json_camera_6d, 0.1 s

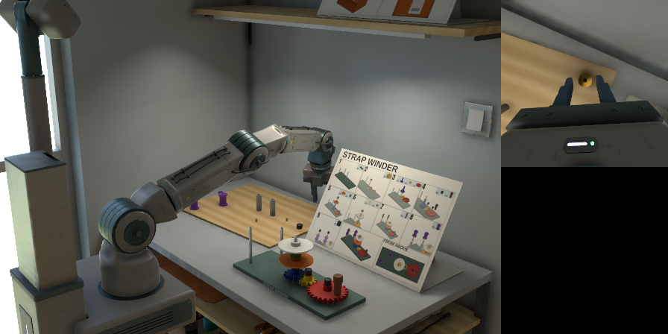R 239 106 2085, 11 86 50, 91 11 -39, 41. Base. Camera 793, -1 -95 -30
{"arm": {"position": [0.239, 0.106, 2.085], "rotation": [0.391, -0.503, 0.771, 0.914, 0.115, -0.389], "gripper": 0.041}, "base": [0.000, 0.000, 0.000]}

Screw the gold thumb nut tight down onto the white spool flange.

{"arm": {"position": [0.240, 0.114, 2.087], "rotation": [0.391, -0.504, 0.770, 0.914, 0.115, -0.389], "gripper": 0.041}, "base": [0.000, 0.000, 0.000]}
